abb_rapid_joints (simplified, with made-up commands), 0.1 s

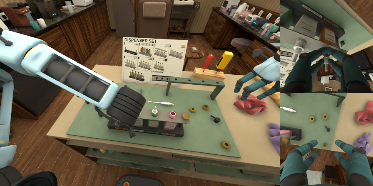R joints 133 68 -116 102 -73 100 -70, 442 -351 257, 0 0 -100, 19 -98 0, 43, tips 19 -30 131, 19 30 131, -19 30 131, -19 -30 131. L joints 120 28 -109 138 -98 93 -133, 366 117 168, 47 28 -83, -51 86 0, 0, tips 19 5 130, 19 -5 130, -19 -11 133, -19 11 132. Torso joints 700. Base. Camera 131 9 548, 66 9 -74, 13 -99 0
T_ROB_R: MoveAbsJ [132.8,68.2,-116.3,101.5,-72.8,100.4,-69.7], v10, fine, tool0;
T_ROB_R: g_MoveTo 43.4;
T_ROB_R: Set_thumb [18.8,-29.7,131.5];
T_ROB_R: Set_index [18.6,29.9,131.0];
T_ROB_R: Set_middle [-18.6,29.8,131.1];
T_ROB_R: Set_ring [-18.6,-30.0,131.2];
T_ROB_L: MoveAbsJ [119.7,28.1,-108.7,138.1,-98.1,92.8,-132.7], v10, fine, tool0;
T_ROB_L: g_MoveTo 0.0;
T_ROB_L: Set_thumb [18.6,5.3,129.7];
T_ROB_L: Set_index [18.6,-4.7,130.2];
T_ROB_L: Set_middle [-18.6,-11.4,132.6];
T_ROB_L: Set_ring [-18.6,11.2,132.4];
Set_torso [699.7];
Set_base [0.0,0.0,0.0];

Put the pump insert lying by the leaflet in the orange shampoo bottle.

T_ROB_R: g_MoveTo 43.9;
T_ROB_R: Set_index [18.6,30.5,130.9];
T_ROB_R: Set_middle [-18.6,29.9,131.0];
T_ROB_R: Set_ring [-18.6,-30.4,131.1];
T_ROB_L: MoveAbsJ [119.2,27.8,-109.4,138.2,-99.1,92.5,-132.1], v30, fine, tool0;
T_ROB_L: Set_thumb [18.6,-9.9,121.5];
T_ROB_L: Set_index [18.6,19.4,114.8];
T_ROB_L: Set_middle [-18.6,19.3,114.7];
T_ROB_L: Set_ring [-18.6,-19.9,114.0];
